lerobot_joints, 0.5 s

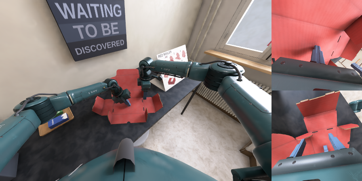R joints 88 21 -97 72 -90 81 -37, 546 -100 95, 1 0 -100, -100 2 -1, 78. L joints 69 20 -85 71 -89 62 -136, 523 7 15, -1 -45 -89, -2 -89 45, 0. Torso joints 322. Base. Camera 109 -6 517, 74 -6 -67, -9 -100 0
{"right_j1.pos": 87.9, "right_j2.pos": 20.7, "right_j3.pos": -97.4, "right_j4.pos": 72.2, "right_j5.pos": -89.8, "right_j6.pos": 81.5, "right_j7.pos": -37.4, "right_grip.pos": 71, "left_j1.pos": 68.9, "left_j2.pos": 20.3, "left_j3.pos": -85.3, "left_j4.pos": 71.2, "left_j5.pos": -88.8, "left_j6.pos": 61.6, "left_j7.pos": -136.3, "left_grip.pos": 0, "t1.pos": 322.5, "forward.pos": 0.0, "left.pos": 0.0, "turn_left.pos": 0.0}

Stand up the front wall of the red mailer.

{"right_j1.pos": 90.5, "right_j2.pos": 29.3, "right_j3.pos": -98.7, "right_j4.pos": 95.5, "right_j5.pos": -90.6, "right_j6.pos": 81.4, "right_j7.pos": -22.8, "right_grip.pos": 71, "left_j1.pos": 67.4, "left_j2.pos": 18.9, "left_j3.pos": -86.0, "left_j4.pos": 68.7, "left_j5.pos": -89.2, "left_j6.pos": 60.3, "left_j7.pos": -137.4, "left_grip.pos": 0, "t1.pos": 322.0, "forward.pos": 0.1, "left.pos": 0.0, "turn_left.pos": 0.0}
